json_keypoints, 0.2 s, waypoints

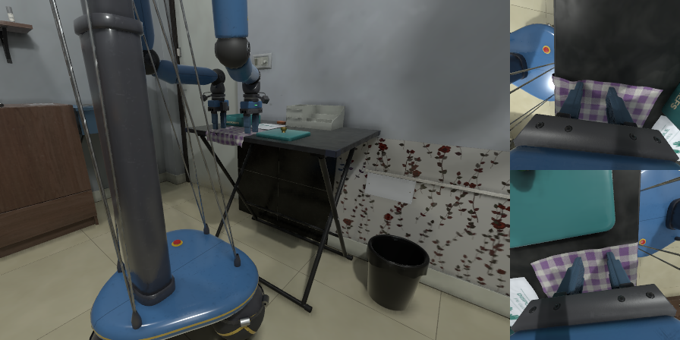R 399 -28 758, 0 0 -100, -100 -1 0, 42. L 396 173 758, 0 0 -100, 100 0 0, 42. Base. Camera -422 -715 922, 74 60 -31, 63 -78 0
{"right": {"points": [399.8, -28.1, 877.8, 430.3, -28.2, 757.7, 368.6, -28.6, 757.9]}, "left": {"points": [396.7, 172.9, 877.7, 427.4, 172.6, 757.7, 365.4, 172.6, 757.8]}, "base": [0.0, 0.0, 0.000]}

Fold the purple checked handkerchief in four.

{"right": {"points": [399.6, -28.3, 870.5, 430.4, -28.2, 750.5, 368.7, -28.6, 750.6]}, "left": {"points": [395.9, 172.1, 870.5, 426.9, 171.8, 750.5, 364.9, 171.8, 750.5]}, "base": [-0.2, 0.0, 0.000]}
